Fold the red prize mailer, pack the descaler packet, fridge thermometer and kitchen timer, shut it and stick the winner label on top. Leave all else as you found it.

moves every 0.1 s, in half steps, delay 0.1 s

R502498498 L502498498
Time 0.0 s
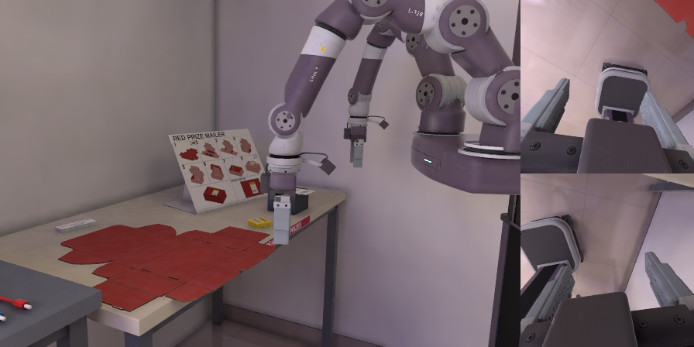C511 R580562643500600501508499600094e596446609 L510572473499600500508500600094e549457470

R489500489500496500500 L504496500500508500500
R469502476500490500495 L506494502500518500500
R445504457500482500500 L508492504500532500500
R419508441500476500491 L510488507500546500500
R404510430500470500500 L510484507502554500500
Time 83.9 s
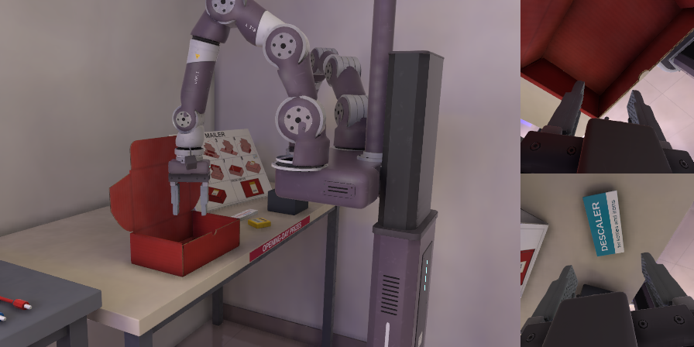C511 R537582702500600500600500504085e550476654 L455576522500600500600500501058e480454516

R505512508
hold
hold
R500498498500500500500
hold
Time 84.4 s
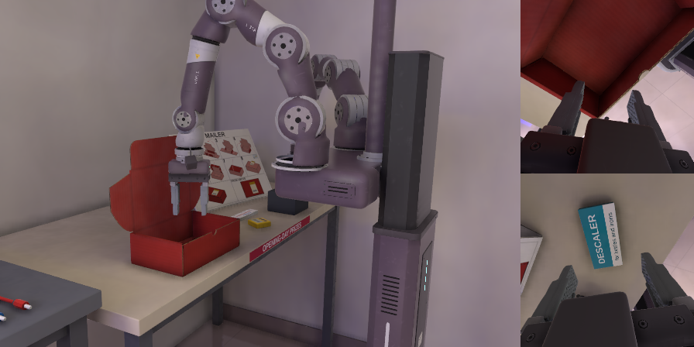C511 R538586704500600500600500504085e551480656 L455576522500600500600500501058e480454516

R500508502
R495528510500502500500
R493552514
R493568516502502500500
R495566512
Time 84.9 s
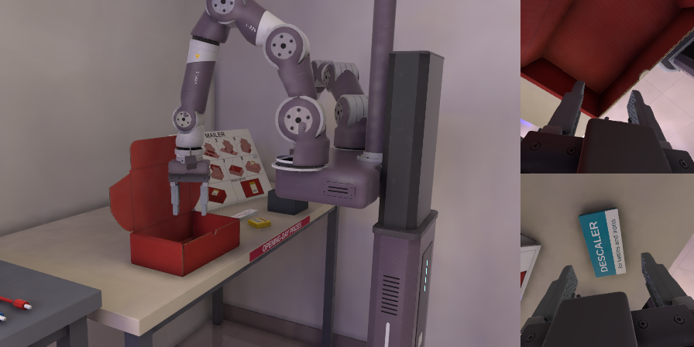C511 R537593706500600499600500503085e550487659 L455576522500600500600500501058e480454516

R500554504
R500534498
R500516496
R500506496
hold
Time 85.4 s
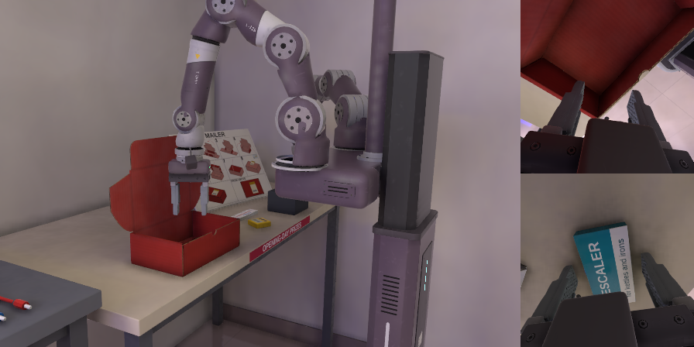C511 R537606708500600500600500502085e549497662 L455576522500600500600500501058e480454516

hold
R502496498500500500460
R502496498500500500460
R500498498500500500460
R500498498500500500460
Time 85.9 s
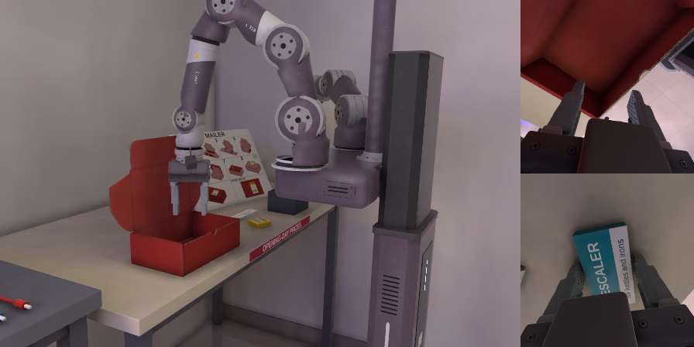C511 R537606708500600500600500502056e549498662 L455576522500600500600500501058e480454516

R500498498500500500490
R500498498500500500490
R500498498500500500490
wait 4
R500474498
R500446498
R500416496
R497396490500498500500
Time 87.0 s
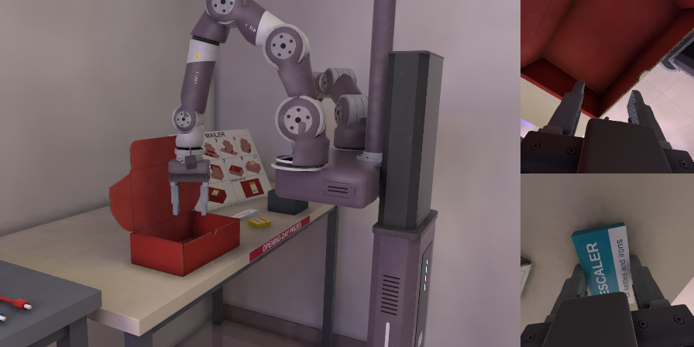C511 R536601708500600500600500502055e549493661 L455576522500600500600500501058e480454517

R480396463500492500500
R462410432498484500500
R450428409498478500500
R442442394498474500500
R441452390498472500500
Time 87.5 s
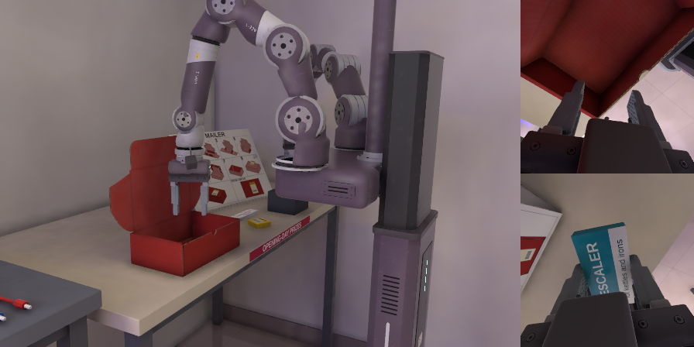C511 R529576695500600501599500513055e546470648 L455576522500600500600500501058e480454517

R439458388496472500500
R437470386496472500500
R437484386498472502500
R437502384498472502500
R437516386498472500500
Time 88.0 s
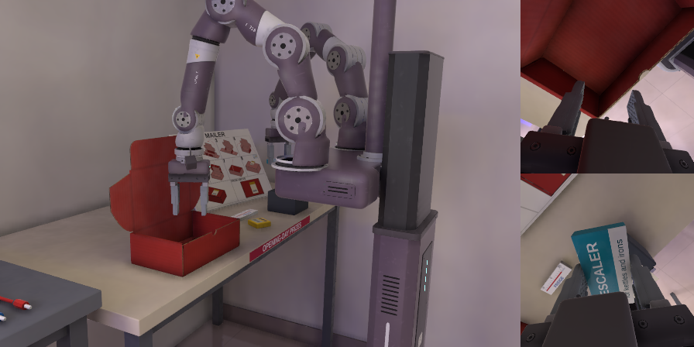C511 R512567664500600501592499539055e539457628 L455576522500600500600500501058e480454517

R437528388498472500500
R439534390498472502500
R446536396496474502500
R452532409498478502500
R462524432498484502500
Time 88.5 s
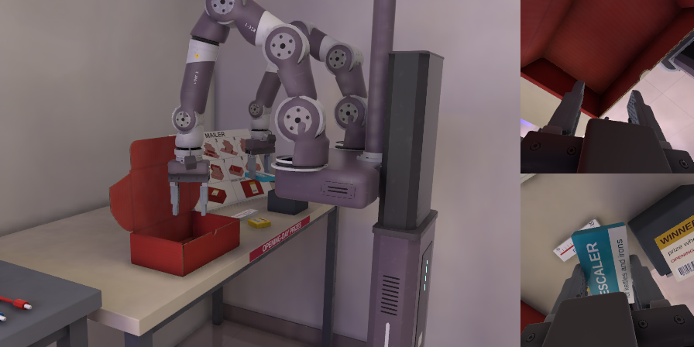C511 R495575634501600501579499561055e527459615 L455576522500600500600500501058e480454517

R477516452498488502500
R488508475
hold
hold
hold
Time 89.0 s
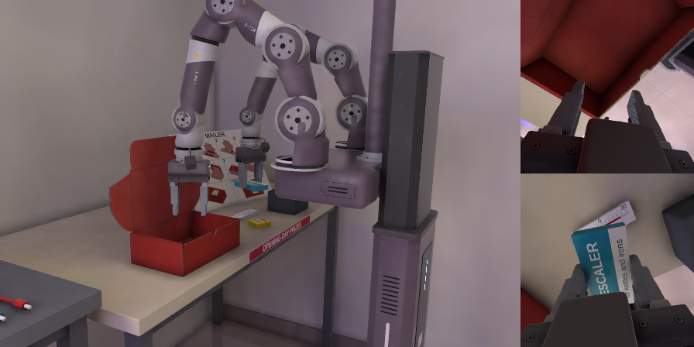C511 R489579623500600500573500568055e521462609 L455576522500600500600500501058e480454517

hold
hold
R502498502
hold
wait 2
B498503500
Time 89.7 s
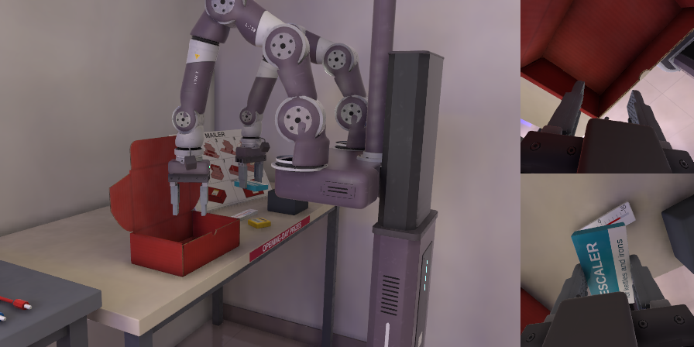C511 R489579623500600500573500568055e521462610 L455576522500600500600500501058e480454516

B494511500
B487523500
B481534500
B476543500
B472549500
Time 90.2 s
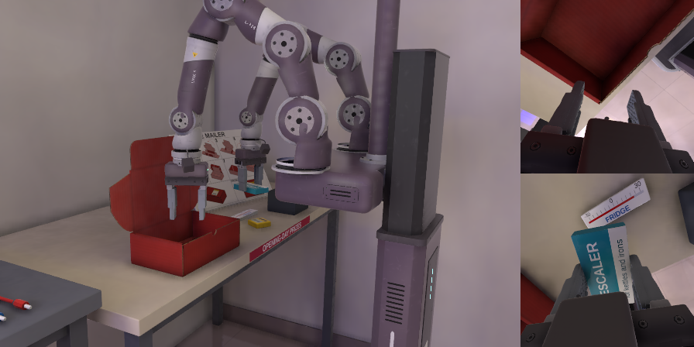C511 R489580610500600500573500568055e521462599 L455576509500600500600500501058e480454506

B471552500
B472551501
B474546501
B478539500
B483530500
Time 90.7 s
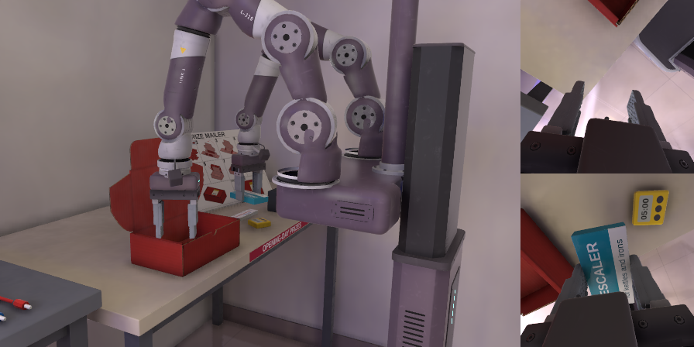C511 R489579578500600501573499568055e521462568 L455576476500600500600500501058e480454474

B489519500
hold
hold
hold
hold
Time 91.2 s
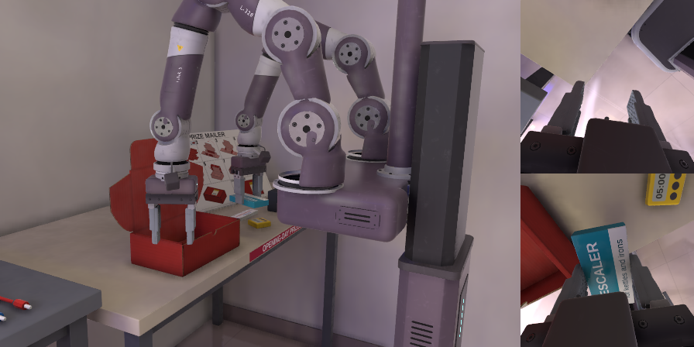C511 R489580571500600500573500568055e521462557 L455576470500600500600500501058e480454464

hold
hold
hold
hold
hold
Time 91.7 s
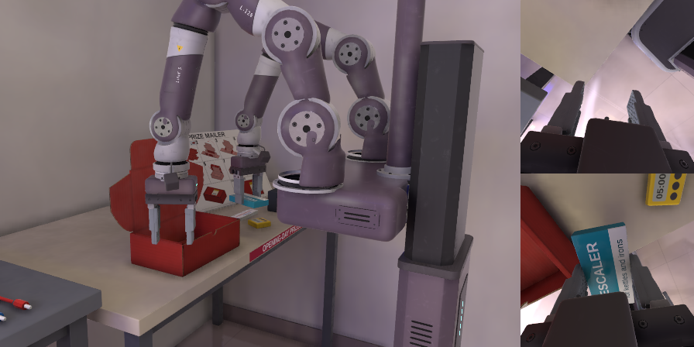C511 R489579571500600500573500568055e521462557 L455576469500600500600500501058e480454464

hold
R487498483500496500500
R468500464500492500500
R447500445500488500500
R432500428500486502500
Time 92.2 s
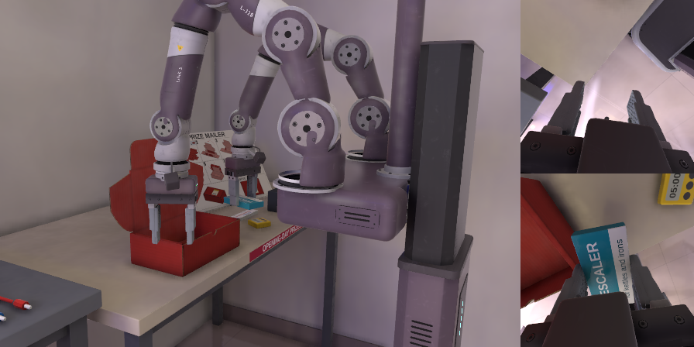C511 R484580566501600501570499571055e519463555 L455576469500600500600500501058e480454464

R421502417498484502500
R415502411498482502500
R413502408498482502500
R414502406498482502500
R413504408498480502500
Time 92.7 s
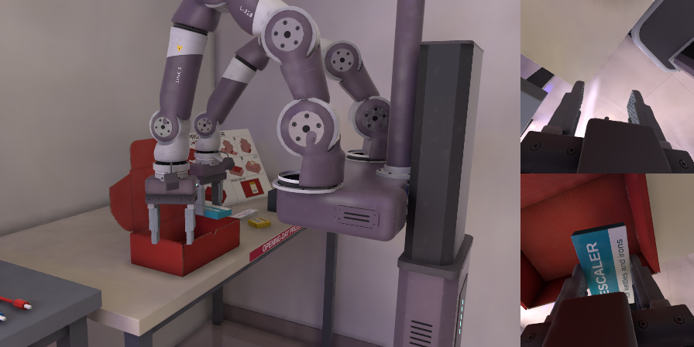C511 R461581542501600501558499581055e508470541 L455576469500600500600500501058e480454464

R417512413498482502500
R436544432498486502500
R459574455498490504500
R481586479
R496580496
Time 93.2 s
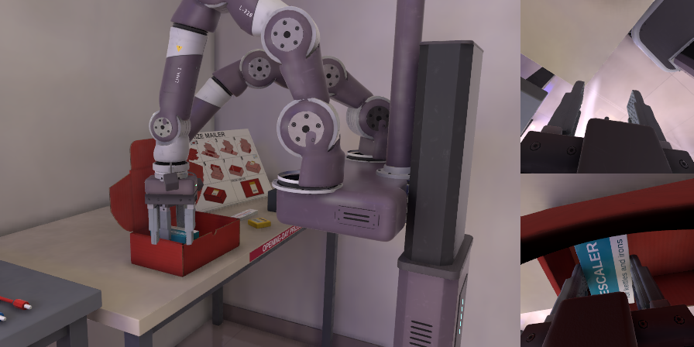C511 R444593523501600500547499589055e496488530 L455576469500600500600500501058e480454464

R502562502
R502540502500500502510
R502520502
hold
hold
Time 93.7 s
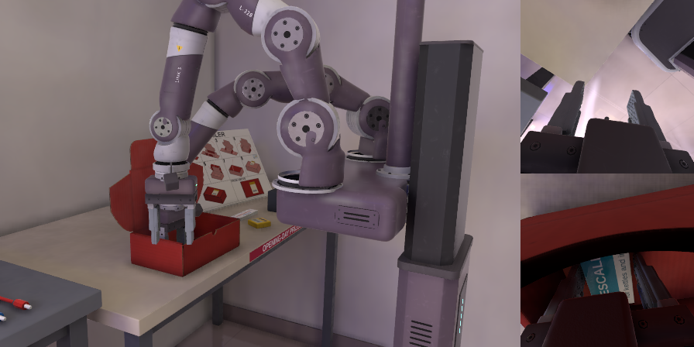C511 R444606523500600500546500589065e493500529 L455576469500600500600500501058e480454464

hold
R502498500
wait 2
R502476500
R502450502
R504422502
R509406511500496498500
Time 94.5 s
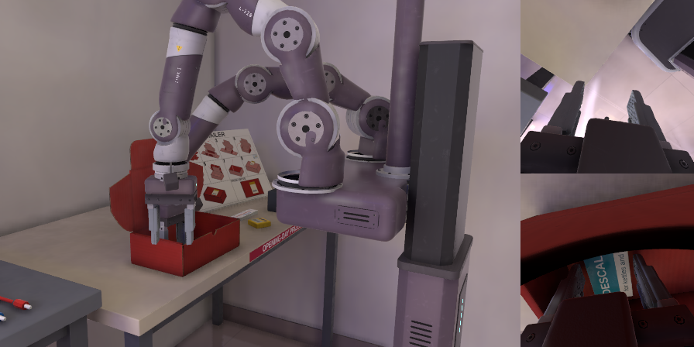C511 R443600523499600500546500589065e494495529 L455576469500600500600500501058e480454464

R525416542500482498500
R543438575500468500500
R558466598500460498500
R564488606500456498500
R565496608500454498500
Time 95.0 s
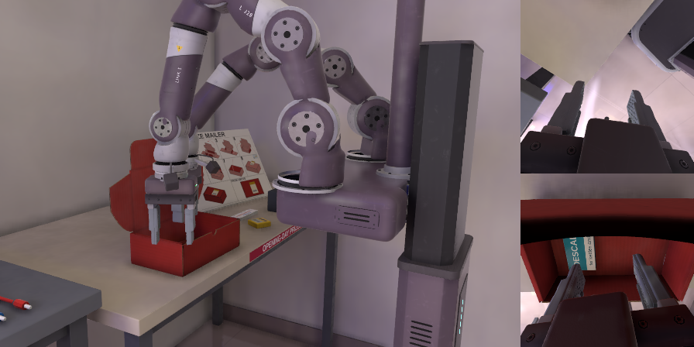C511 R451582537499600500527500596065e502477538 L455576469500600500600500501058e480454464

R565498610500452498500
R565498610500452498500
R565498610502454498500
R561498612502454498500
R557498614502452500500
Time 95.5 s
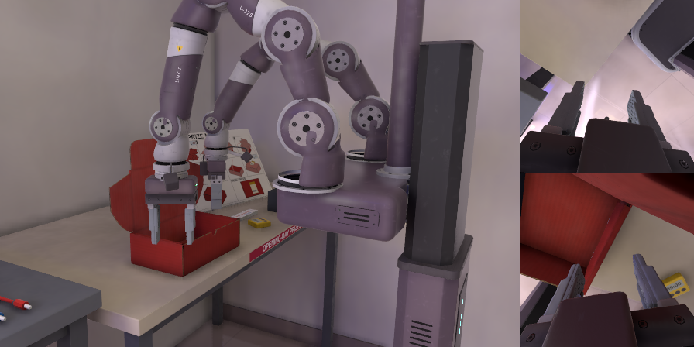C511 R468581568499600499482501598065e511470555 L455576469500600500600500501058e480454464

R549500615502452500500
R541500619502454498500
R537500622502454498500
R530500624502452500500
R528500624502452500500
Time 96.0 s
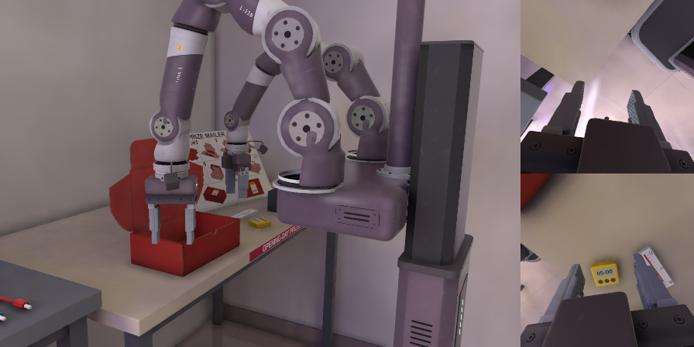C511 R480581600500600499441500581065e518472574 L455576469500600500600500501058e480454464

R527502622502454500500
R524514606502460500500
R519526581502470500500
R511536547502484500500
R505538514502494500500
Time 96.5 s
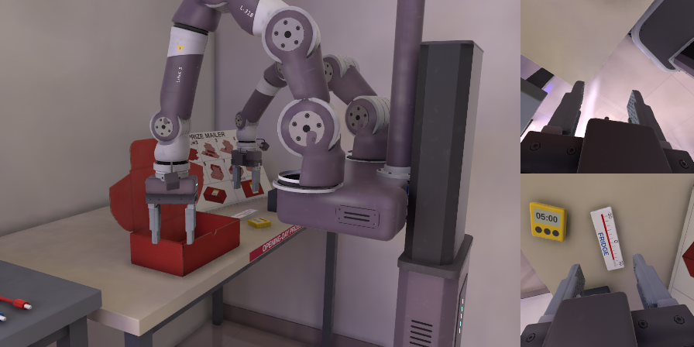C511 R485584630500600499415500552065e521483590 L455576469500600500600500501058e480454464

R502524500
hold
hold
hold
hold
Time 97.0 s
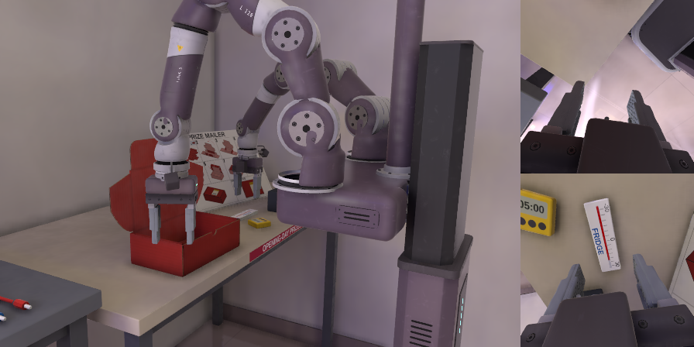C511 R486590632500600500413500550065e521488592 L455576469500600500600500501058e480454464

hold
R500498498
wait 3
R498516492
R495534486500498500500
R493548484
R495558484502498500500
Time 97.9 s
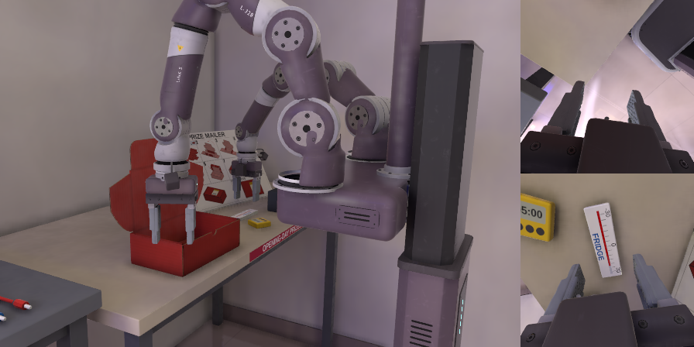C511 R485594631500600500413500549065e520490592 L455576469500600500600500501058e480454464

R499550490
R500536496
R500520498
R502510498
hold
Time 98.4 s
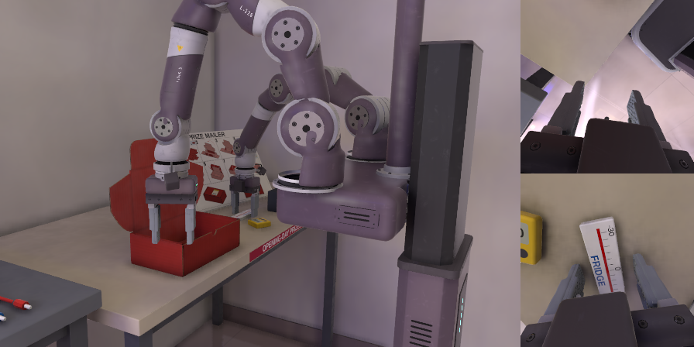C511 R484606629500600500413500549065e517499593 L455576469500600500600500501058e480454464

hold
hold
R500498500500500500460
R500498500500500500460
R502498498500500500460
R502498498500500500465
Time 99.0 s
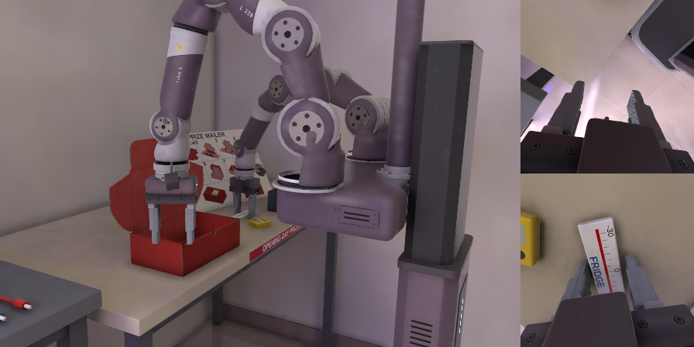C511 R484606629500600500413500549035e517499593 L455576469500600500600500501058e480454464

hold
hold
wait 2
R502472498
R500444498
R500414496
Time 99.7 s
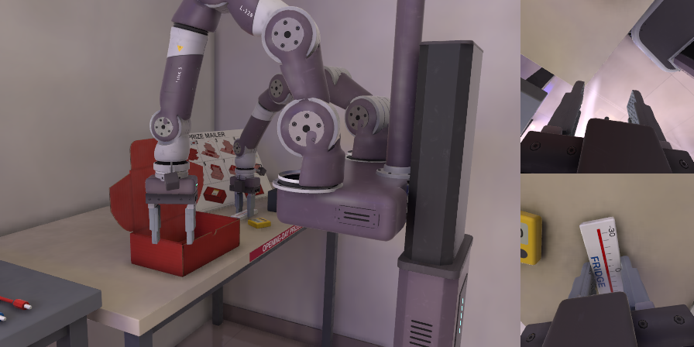C511 R484604629500600500413500549035e517497593 L455576470500600500600500501058e480454464

R499398484498506500500
R491412445498526500500
R484440405500544498500
R481468379500554498500
R478486368498560500500
